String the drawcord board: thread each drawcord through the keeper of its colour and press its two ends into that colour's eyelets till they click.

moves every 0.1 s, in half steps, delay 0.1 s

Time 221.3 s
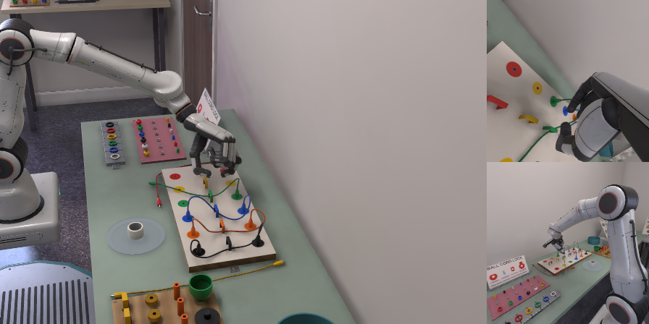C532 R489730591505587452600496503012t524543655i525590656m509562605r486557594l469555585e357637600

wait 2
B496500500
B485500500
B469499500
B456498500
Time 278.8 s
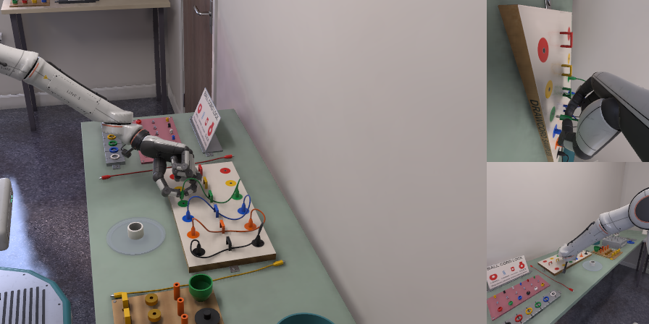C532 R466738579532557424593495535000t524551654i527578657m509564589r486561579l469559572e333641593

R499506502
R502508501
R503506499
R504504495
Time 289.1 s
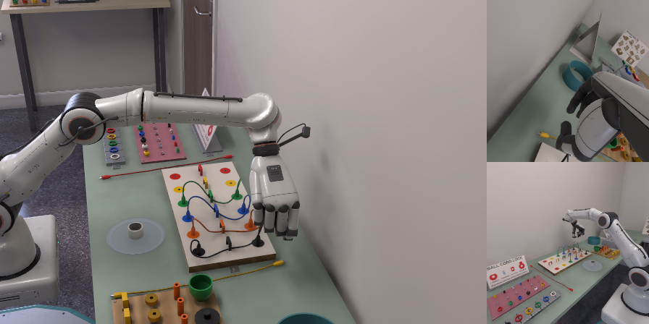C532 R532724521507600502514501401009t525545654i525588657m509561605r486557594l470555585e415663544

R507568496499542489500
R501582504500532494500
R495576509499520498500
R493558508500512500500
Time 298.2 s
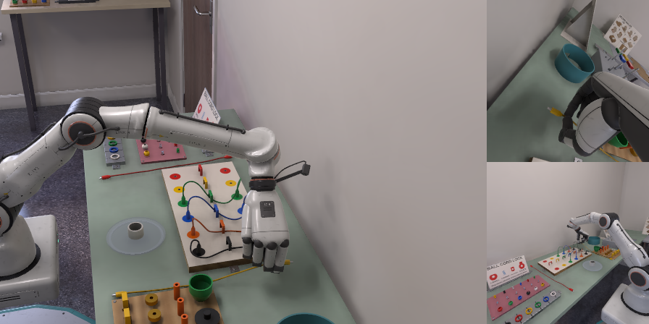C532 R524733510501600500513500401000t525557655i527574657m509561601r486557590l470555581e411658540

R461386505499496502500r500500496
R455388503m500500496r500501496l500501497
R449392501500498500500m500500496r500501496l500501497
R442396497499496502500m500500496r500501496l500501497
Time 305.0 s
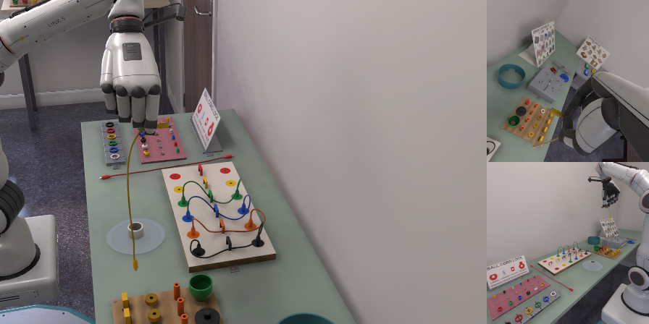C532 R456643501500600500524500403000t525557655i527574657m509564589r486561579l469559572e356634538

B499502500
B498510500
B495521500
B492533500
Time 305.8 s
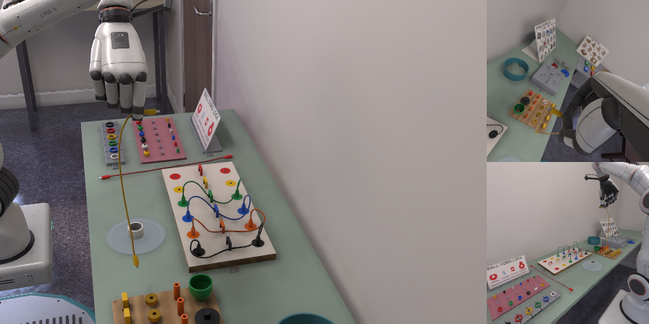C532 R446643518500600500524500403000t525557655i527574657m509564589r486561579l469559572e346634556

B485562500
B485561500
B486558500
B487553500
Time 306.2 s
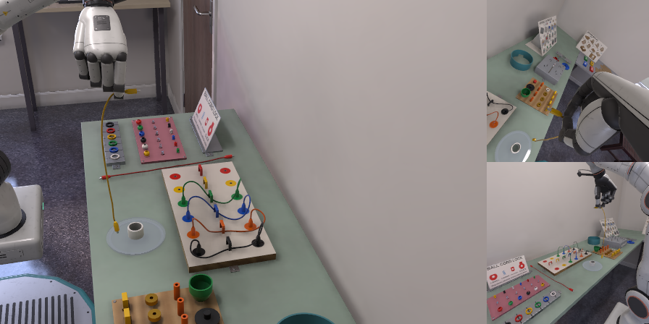C532 R430643545500600500524500403000t525557655i527574657m509564589r486561579l469559572e329634586

B489546500
B491537499
B494526499
B496515500
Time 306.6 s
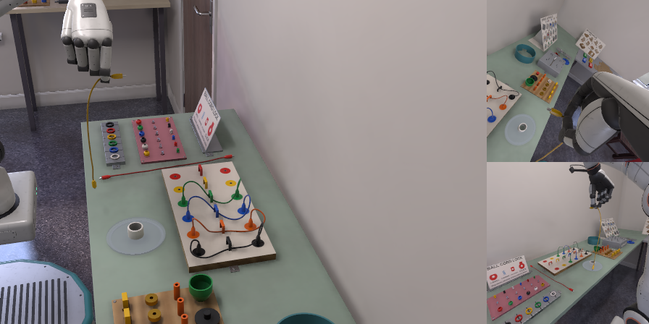C532 R420643562500600499524499403000t525557655i527574657m509564589r486561579l469559572e320634601

hold
hold
hold
hold
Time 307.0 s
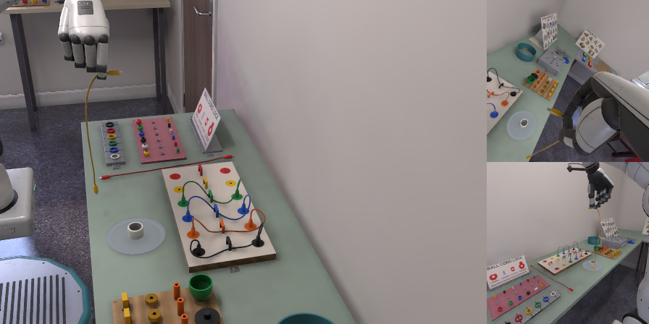C532 R419643564500600500524500403000t525557655i527574657m509564589r486561579l469559572e320634602

hold
hold
hold
hold
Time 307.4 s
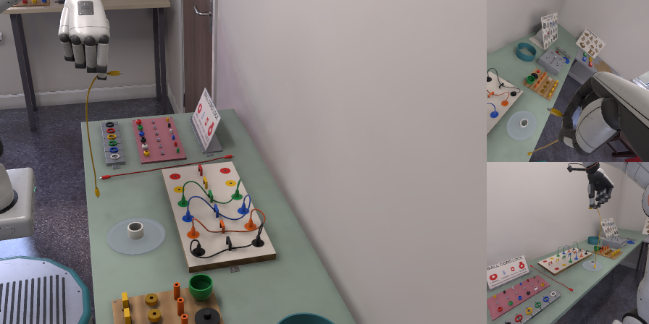C532 R419643564500600500524500403000t525557655i527574657m509564589r486561579l469559572e320634602

hold
hold
hold
hold
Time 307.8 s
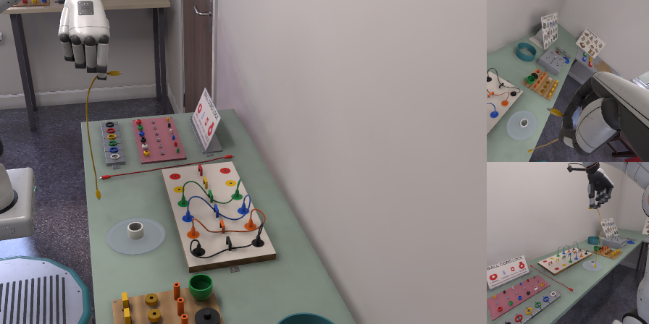C532 R419643564500600500524500403000t525557655i527574657m509564589r486561579l469559572e320634602

hold
hold
hold
hold
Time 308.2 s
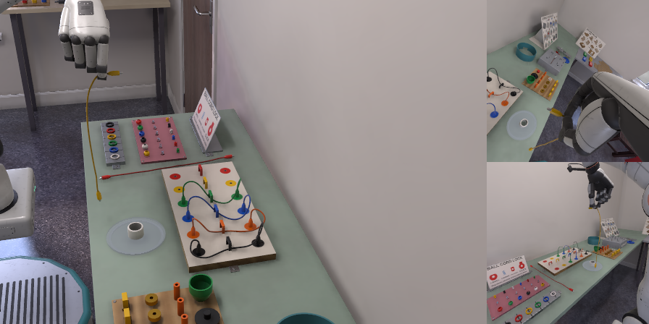C532 R419643564500600500524500403000t525557655i527574657m509564589r486561579l469559572e320634602

hold
hold
hold
hold
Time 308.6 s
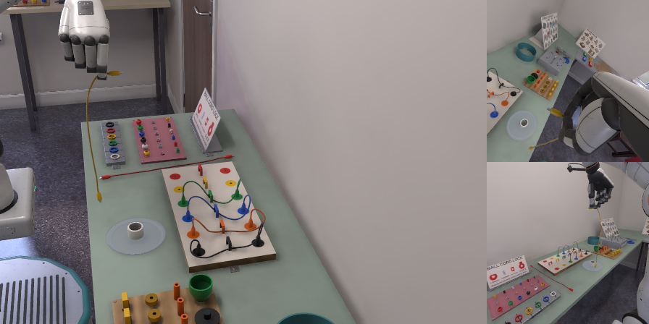C532 R419643564500600500524500403000t525557655i527574657m509564589r486561579l469559572e320634602

hold
hold
hold
hold
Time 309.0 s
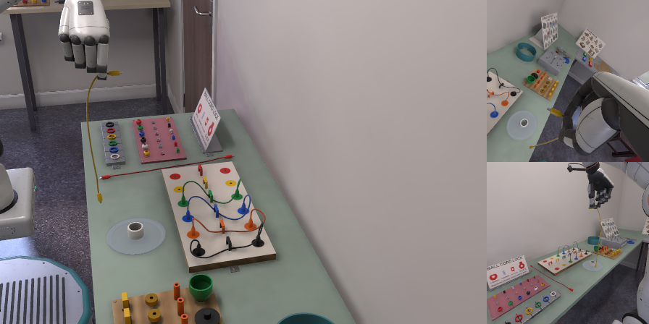C532 R419643564500600500524500403000t525557655i527574657m509564589r486561579l469559572e320634602

hold
hold
hold
hold
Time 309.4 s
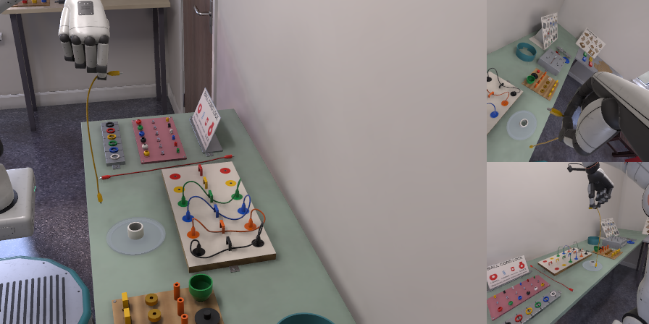C532 R419643564500600500524500403000t525557655i527574657m509564589r486561579l469559572e320634602

hold
R489502507
R476504516500498500500
R463506526
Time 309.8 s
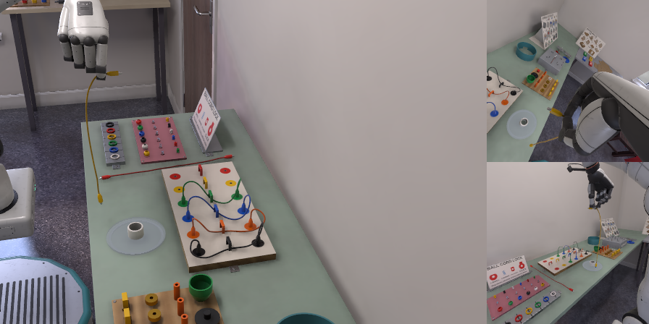C532 R417643566500600500524500403000t525557655i527574657m509564589r486561579l469559572e316634602

R452508534500498500500
R452512535500496500500
R454516534
R462526530502498501500
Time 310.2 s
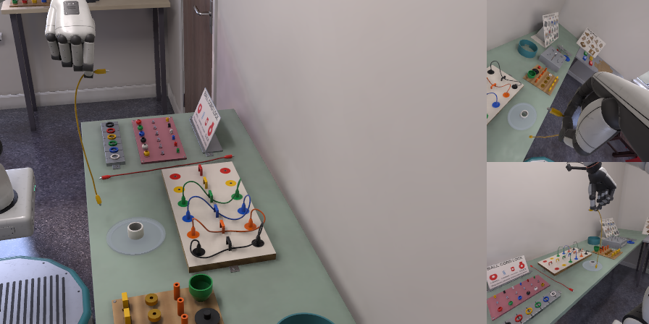C532 R407646573501600499526499404000t525557655i527574657m509564589r486561579l469559572e303635602

R469538526
R478552523
R487564523501498502500
R496572520
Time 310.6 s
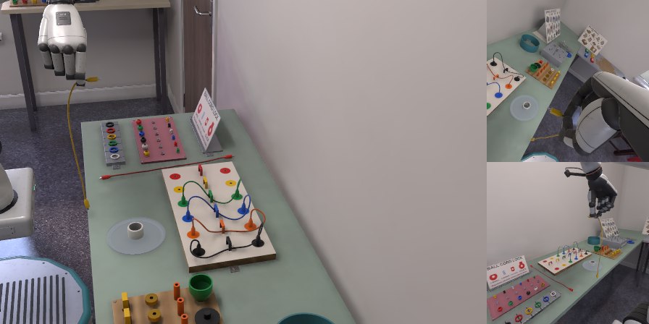C532 R402658579501600500527500404000t525557655i527574657m509564589r486561579l469559572e294636601

R505578518
R518584516
R530590518
R545594518
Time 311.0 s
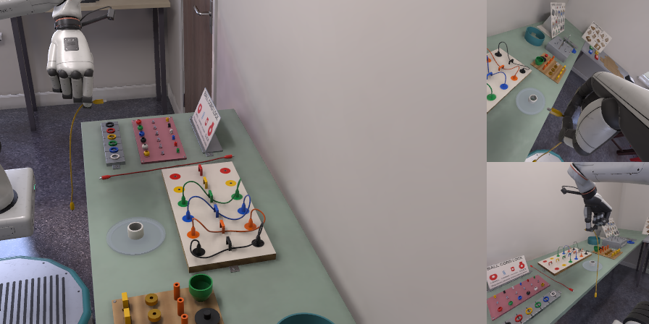C532 R405676583500600500528500404000t525557655i527574657m509564589r486561579l469559572e292637599

R557598517
R566600518
R569600519
R575596521
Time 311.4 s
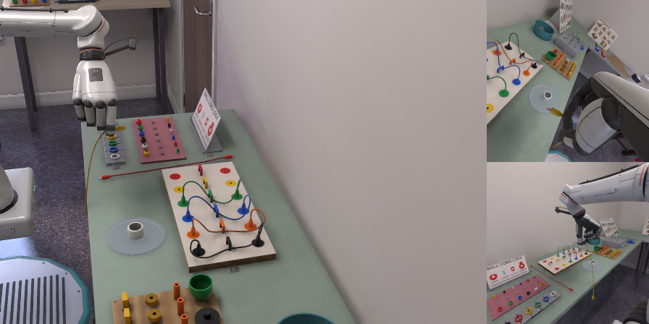C532 R417696586499600500527500404000t525557655i527574657m509564589r486561579l469559572e300635600

R580592520
R582588521501500496500
R583584521
R585582524
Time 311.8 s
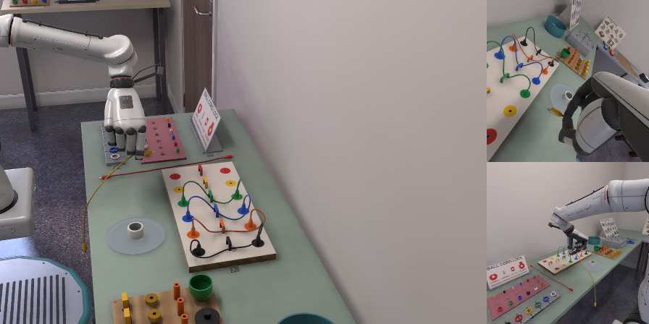C532 R437718592499600500527500404000t525557655i527574657m509564589r486561579l469559572e324635604

R585582524
R578574520
R566564516
R552552514
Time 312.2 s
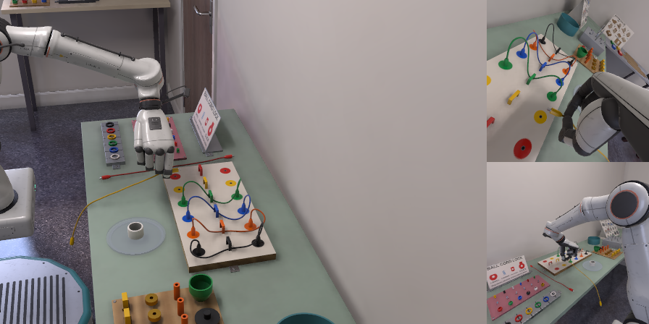C532 R453736597499600500527500404000t525557655i527574657m509564589r486561579l469559572e343640608

R543542511
R536532507
R527526506
R520520504
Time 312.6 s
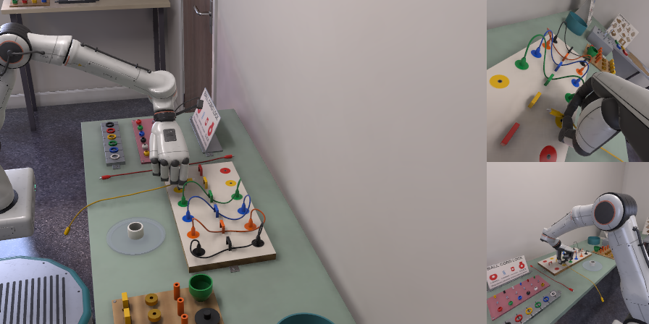C532 R461744599500600500527500404000t525557655i527574657m509564589r486561579l469559572e353644610

R514512502
R506506500
hold
R498498499
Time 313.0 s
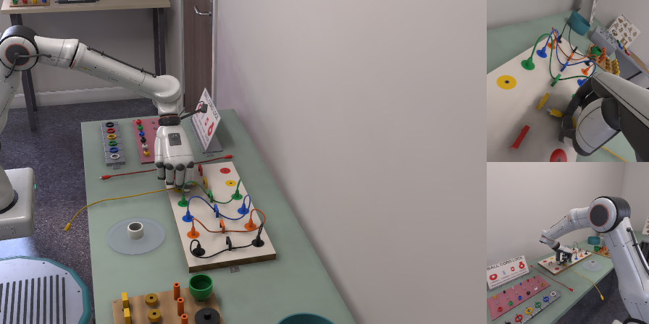C532 R463746599500600500527500404000t525557655i527574657m509564589r486561579l469559572e355645611

hold
hold
hold
hold
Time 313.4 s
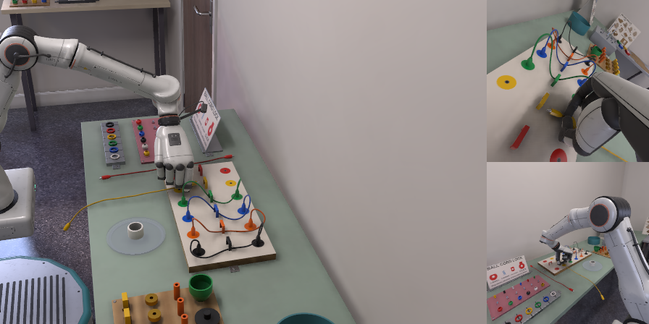C532 R464746599500600500527500404000t525557655i527574657m509564589r486561579l469559572e355645611

R499496498
hold
hold
hold
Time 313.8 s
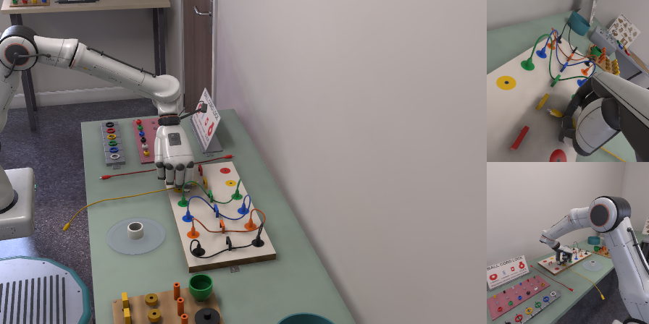C532 R464746599500600500527500404000t525557655i527574657m509564589r486561579l469559572e355645611

hold
hold
hold
hold
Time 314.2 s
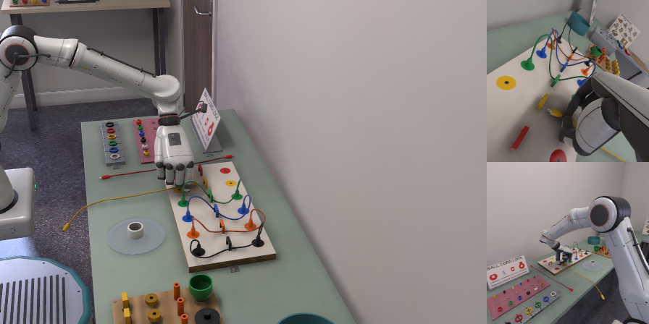C532 R464746599500600500527500404000t525557655i527574657m509564589r486561579l469559572e355645611

R504498499
R511498499
R519500500
R523502501
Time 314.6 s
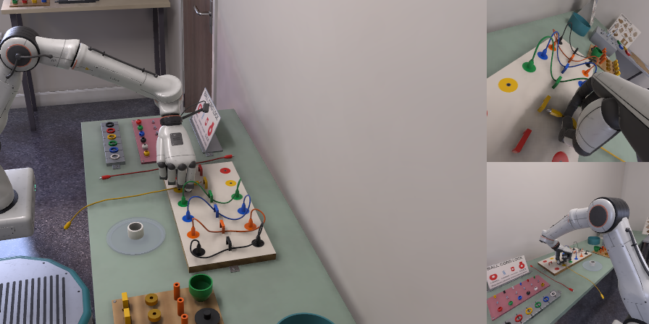C532 R466746599500600500527500404000t525557655i527574657m509564589r486561579l469559572e357646611

R523500501
R522500503
R521498506
R520500508
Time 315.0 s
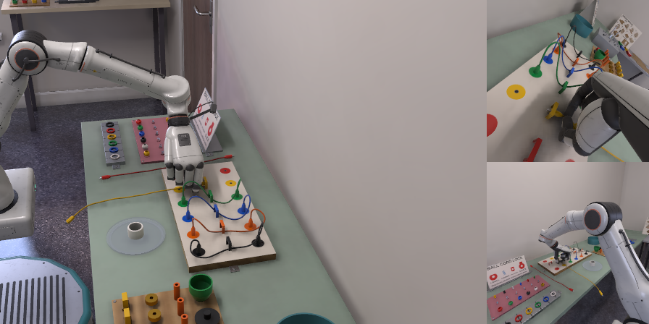C532 R472746600500600500527500404000t525557655i527574657m509564589r486561579l469559572e362649612

R519498508
R515500507
R511498505
R508498502
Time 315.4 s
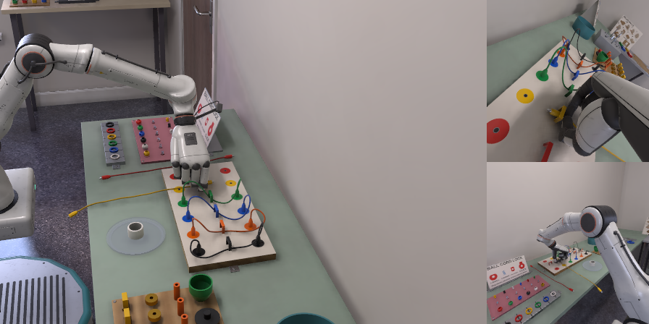C532 R475747602500600500527500404000t525557655i527574657m509564589r486561579l469559572e365651613

R504498501
hold
Rt500507497i501494497
Rt500504498i500496498
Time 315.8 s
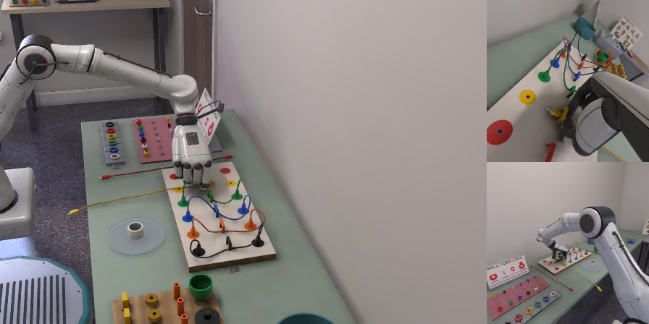C532 R476747602500600500527500404000t525557655i527574657m509564589r486561579l469559572e365651613

Rm500500501
hold
Rm500499501r500500501
Rl501500501
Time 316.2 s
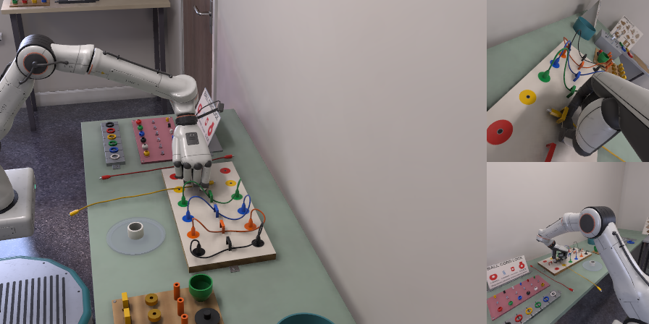C532 R476747602500600500527500404000t525557655i526574657m510564590r486561580l469559572e365651613

hold
hold
Rt500504498m500500501
Rt500499499i500501499m499501504r500498503l501499502
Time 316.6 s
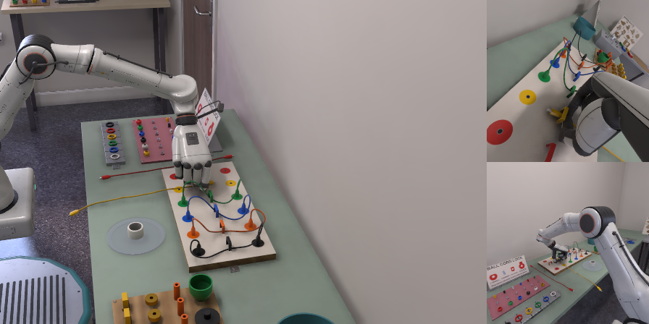C532 R476747602500600500527500404000t525557655i526574657m510563590r486561580l469559573e365651613

Rt500494499i499509499m500499506r500498505l501497507
Rt500491500i499511500m500498512r500497511l501497510
Rt500492500i499510500m500499506
Ri499504500m499500503r500499507l500499505
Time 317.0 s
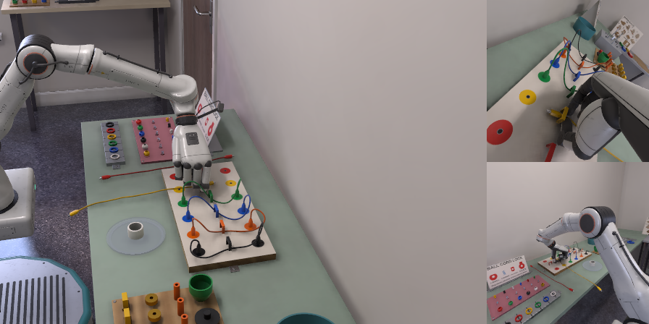C532 R476747602500600500527500404002t525549654i526584657m509561600r486557590l470556582e365651613

Rt500499500m499500503
Rm500499505
R498496499m500500503
R498486499m500501502
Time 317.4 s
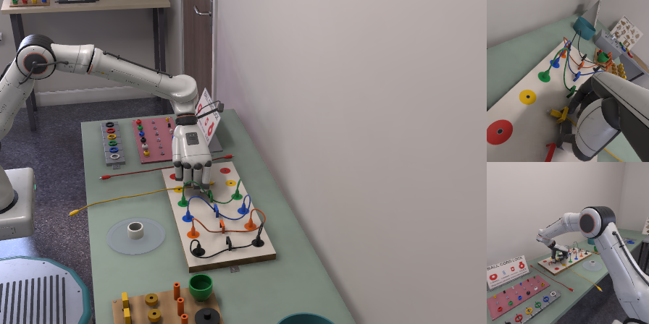C532 R476747602500600500527500404006t524547654i525587657m509561604r486557594l470555585e365651613

R496468499
R492446498
R483428495
R469416493
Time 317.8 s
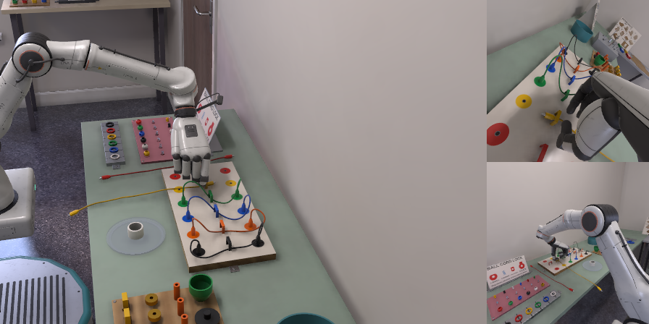C532 R474736602501600500527500404006t525547654i525587657m509562605r486557594l470555585e361648612

R447424488
R420452482
R400482478
R389494474
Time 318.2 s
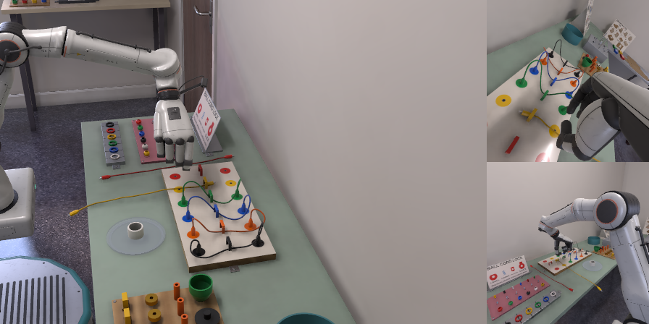C532 R461725599501600501527500404006t525547654i525587657m509562605r486557594l470555585e350642610

R387498474
R385500473
R387500474
R384500475
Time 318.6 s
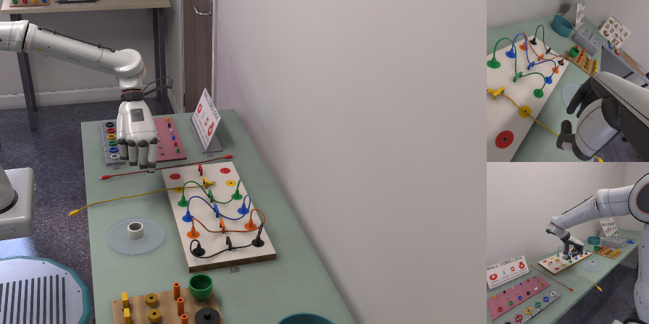C532 R433725592502600501528500404006t525547654i525587657m509562605r486557594l470555585e320634604

R390506477
R402518478
R424540483
R455570488
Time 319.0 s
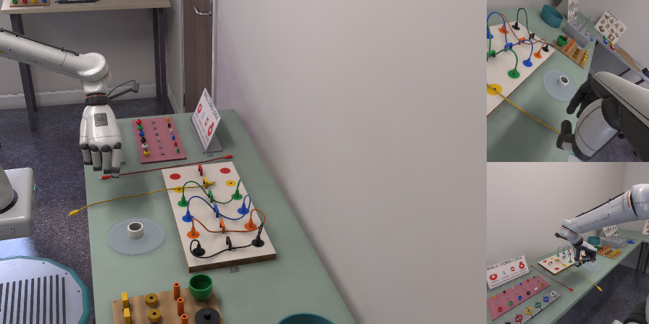C532 R412729588502600501528500404006t525547654i525587657m509562605r486557594l470555585e300635600

R479586494
R492578498
R498552501
R499524502
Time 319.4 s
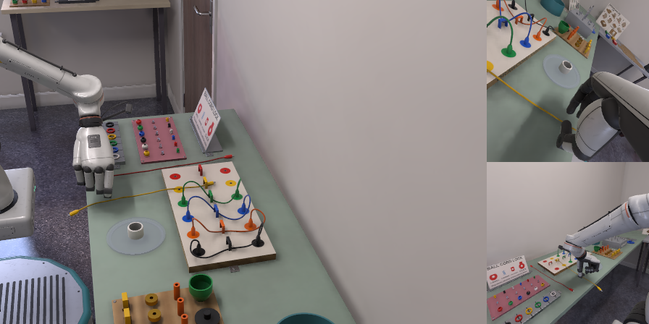C532 R410745587500600500527500404006t525547654i525587657m509562605r486557594l470555585e305635601

hold
hold
R507508492
R512518487
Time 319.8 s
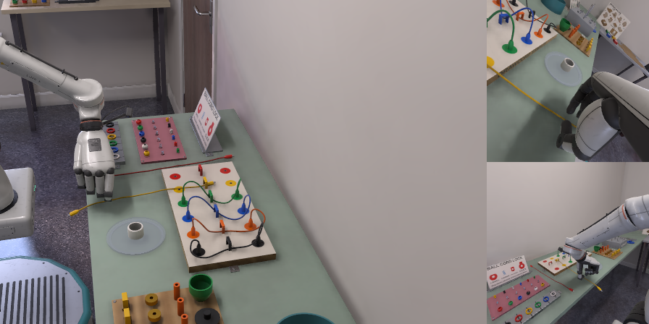C532 R410747586500600500527500404006t525547654i525587657m509562605r486557594l470555585e306634601

R511524491
R506522495
R501520498
R498516499
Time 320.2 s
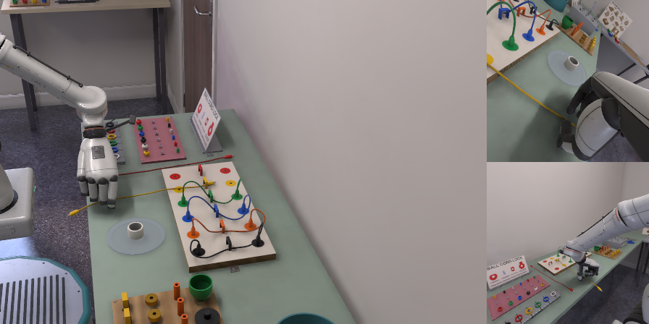C532 R412751585500600500527500404006t525547654i525587657m509562605r486557594l470555585e310634602

hold
hold
hold
Rt500502500i500498500
Rt500505500i501495500
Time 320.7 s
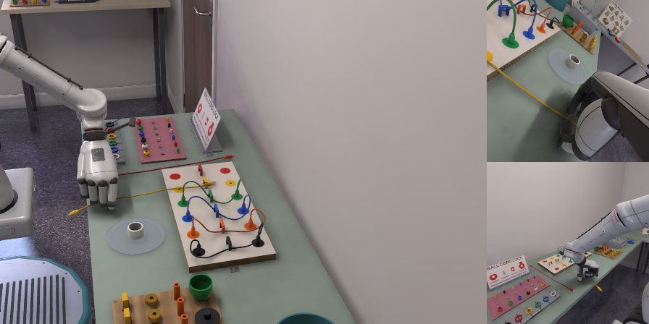C532 R412753585501600500527500404006t525547654i525587656m509562605r486557594l470555585e311634602

hold
Rt500503500i501495500
Rt500503500i500496500
Ri500496500
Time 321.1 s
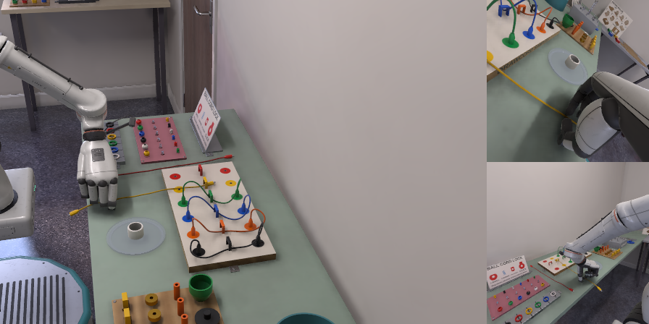C532 R412753585500600500527500404000t525552654i526582656m509562605r486557594l470555585e311634602

Rt500503500i500496500
Rt500504500i500496500
Rt500504500i501496500
Rt500504500i501495500
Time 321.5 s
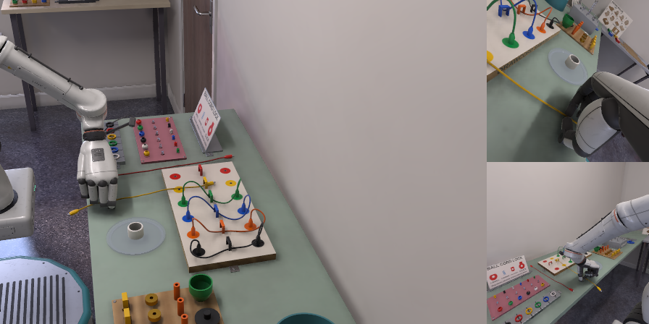C532 R412753585501600500527500404000t525555655i526578657m509562605r486557594l470555585e311634602

R500502500t500505500
Rt500503498i500498498
Rt500506496i500494496m500500497r500501497l501501497
Rt501510495i501491495m500500495r500500496l501501496
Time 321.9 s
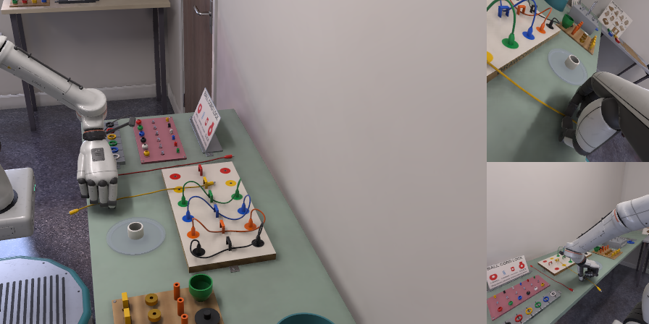C532 R412753585501600500527500404000t525557655i527577657m509562605r486557594l470555585e311634602

R500500500t501510495i502490495r500500496
R500490500i502491496m500500495r500500496l501501496
R500480500m500500496r500500496
R501470498m500500496r500500496l501501497
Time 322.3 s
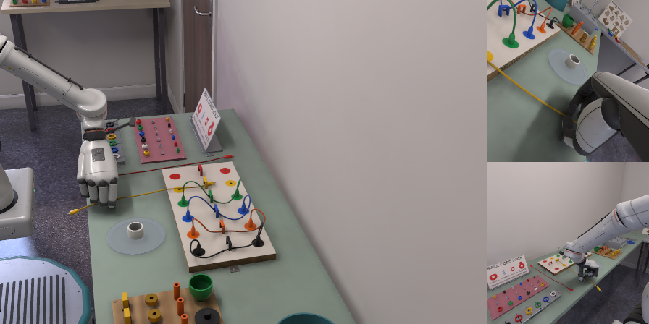C532 R412752585500600500527500404000t525558655i527575656m509562598r486557588l470557579e310634602

R502462499m500500496r500501496l500501497
R504458501m500500496r499501496l500500497
R510462503m500500496r499501496l500501497
R521470506500502500500m500501496r499501497l500501497
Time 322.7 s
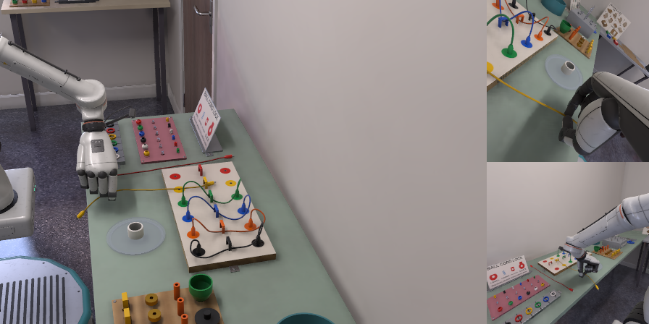C532 R412743585501600500527500404000t525558655i527575656m509562593r486558583l470558576e306634601

R533480510500504500500r500501497
R545490516499506502500m500501498r500502498l500501498
R557496519500506500500m500501499
R564502522500506500500r499502499
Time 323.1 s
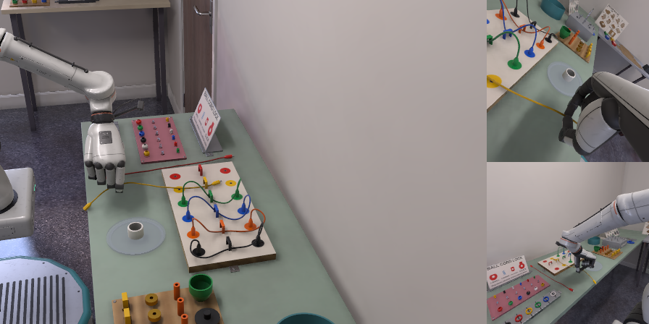C532 R421740588500600500524500403000t525557655i527575656m509563589r486560580l469559573e317634603

R567504520500506500500
R567506520501506498500
R563508521501506498500
R557510519501504498500
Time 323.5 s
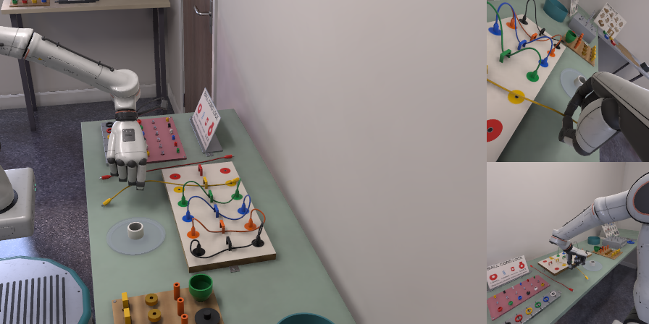C532 R434740592500600500519500402000t525557655i527575656m509564589r485561579l469560572e329636606

R552510516501502498500
R546512514501502498500
R542514513
R540514512
